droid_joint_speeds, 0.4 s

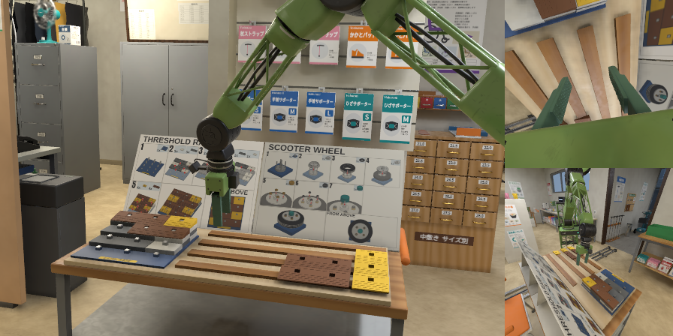R joints -7 47 92 -19 37 -7, 952 60 102, 11 -18 -98, 46 -86 21, 66. Torso joints 586. Base. Camera 48 969 478, 65 -74 -19, -75 -67 3

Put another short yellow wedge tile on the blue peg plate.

[0.13, -0.21, 0.56, -0.19, -0.35, 0.10, 0.37, 0.000, 0.000, 0.000, 0.000]
